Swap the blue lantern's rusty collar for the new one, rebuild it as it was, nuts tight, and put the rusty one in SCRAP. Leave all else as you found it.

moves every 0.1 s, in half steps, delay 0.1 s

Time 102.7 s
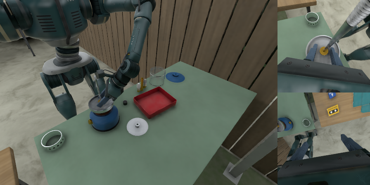C540 R363533307500600500425500434110e393463374 L456609360433574495493501600042e506521421

L500500503
hold
hold
hold
L499500498500498500493
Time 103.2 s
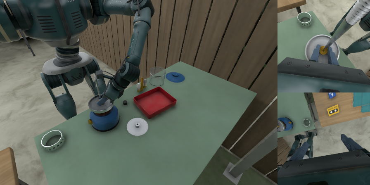C540 R363532307500600500425500434110e393463374 L456609361433574504506500600025e505526419

L500500497500482500500e516506518
L499500496500460500500
L500500493500436500500
L500500493500418500500
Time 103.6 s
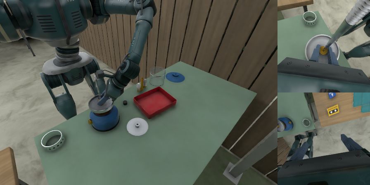C540 R363532307500600500425500434110e393463374 L456609360434574491487500599025e508526423

L501500492500408500500
L501500492500406500500
L501500492500406500500
L502500493500406500500
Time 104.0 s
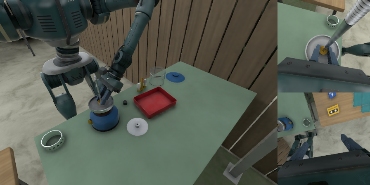C540 R363532307500600500425500434110e393463374 L457609359449574456434500575025e511516430

L502500493498406501500e459478453
L504500495498408501500e479520463
L504500495500408500500e497564472
L505500496501406502500e502598476
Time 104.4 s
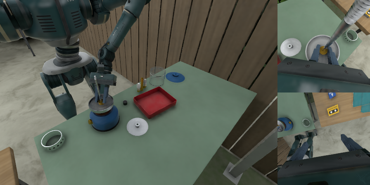C540 R363532307500600500425500434110e393463374 L458609359489574433401500516025e504511421

L504500499501408502500
L506498501498408501500
L506498501498406501500
L504496502498406501500e444556452
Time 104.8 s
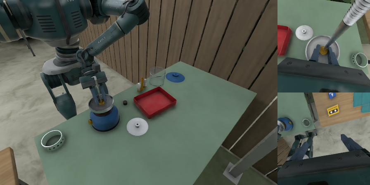C540 R363533307500600500425500434110e393463374 L460609359538574445418500443025e500528413

L502496503498420501500e442528456
L500496503500438500500
L500498503500464500504
L498500501500486500500
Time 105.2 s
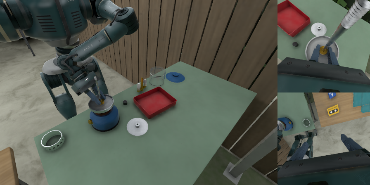C540 R363533307500600500425500434110e393463374 L460608360560575470455500411025e489536405

L500500500
hold
hold
hold
L500480500
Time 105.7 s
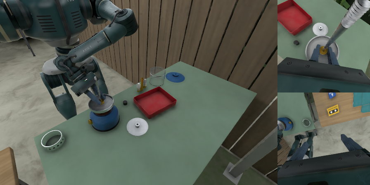C540 R363533307500600500425500434110e393463374 L460608360561575474461500408025e488537404

L500456500
L500424500e510452503
L500400500e510432507
L500386500e504408509
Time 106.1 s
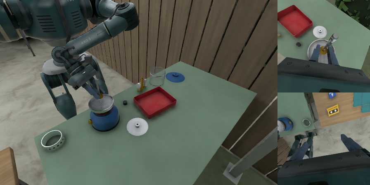C540 R363532307500600500425500434110e393463374 L460600360561575474461500408025e490532405

L500388500e505422514
L500394500
L504408499
L527432492
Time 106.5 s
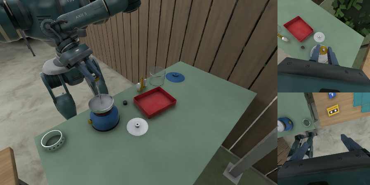C540 R363533307500600500425500434110e393463374 L460574360561575474461500408025e491516407

L554462485
L586486478500498500500
L611502471
L620518470500496500500e548508547
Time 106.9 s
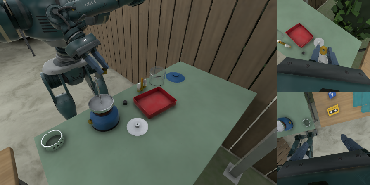C540 R363533307500600500425500434110e393463374 L473566357561575474461500408025e497511414

L617534469e539516538
L611550471499498498500e533528530
L605564473499498498500e527538522
L596580475500496500500e517548510
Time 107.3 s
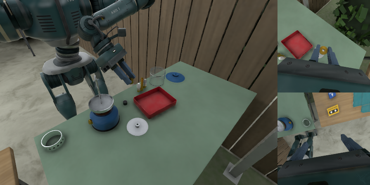C540 R363532307500600500425500434110e393463374 L498575351562575476464500407025e506515422

L586592478500496500500e511550504
L573604480
L561610484499498498500
L548618487498496501500
